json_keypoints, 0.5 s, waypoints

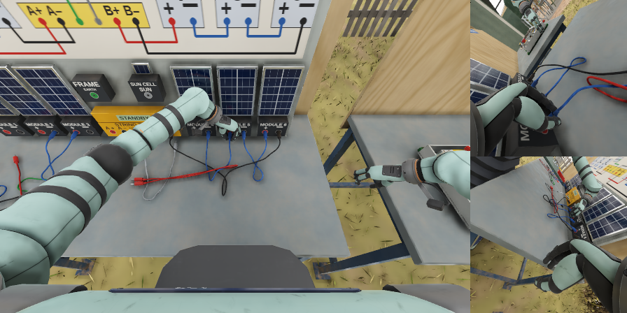R 348 -409 90, 13 -6 -99, 42 91 0, 27, tips 12 19 104, 18 59 105, 3 59 105. L 544 17 80, 13 0 -99, 0 100 0, 10, tips 13 -26 105, 18 -48 106, 4 -51 106. Base. Head 0 54. Camera 73 -2 632, 57 0 -82, 0 -100 0
{"right": {"points": [332.8, -402.0, 208.5, 338.3, -430.4, 89.7, 357.8, -387.8, 89.7], "thumb": [12.2, 19.4, 104.3], "index": [18.1, 58.8, 105.0], "middle": [3.4, 59.0, 105.2]}, "left": {"points": [528.9, 17.1, 199.0, 544.1, 31.9, 79.9, 544.0, 1.5, 80.0], "thumb": [12.6, -26.2, 105.2], "index": [17.9, -47.6, 106.3], "middle": [3.9, -50.8, 106.1]}, "base": [0.0, 0.0, 0.000], "head": [-0.001, 0.944]}

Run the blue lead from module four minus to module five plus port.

{"right": {"points": [332.1, -402.0, 208.7, 337.6, -430.3, 89.9, 357.1, -387.8, 89.9], "thumb": [12.2, 19.0, 104.2], "index": [18.1, 58.7, 105.0], "middle": [3.3, 59.2, 105.0]}, "left": {"points": [534.2, 17.9, 199.8, 549.3, 28.6, 80.9, 549.2, 8.6, 80.7], "thumb": [17.1, -62.2, 86.7], "index": [16.1, -26.1, 93.9], "middle": [4.1, -35.5, 99.3]}, "base": [0.0, -0.1, 0.000]}
